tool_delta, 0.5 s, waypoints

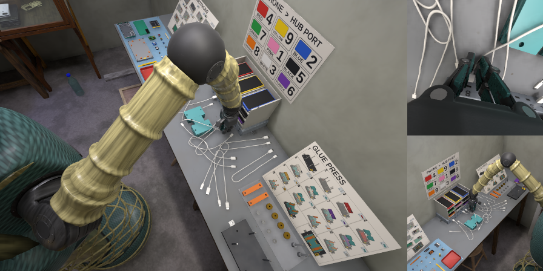R 207 907 545, 7 100 3, -45 0 89, 15. Base. Camera 943, 9 87 48, 100 -10 0

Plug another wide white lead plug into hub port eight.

R497500504500499500485 B500500500
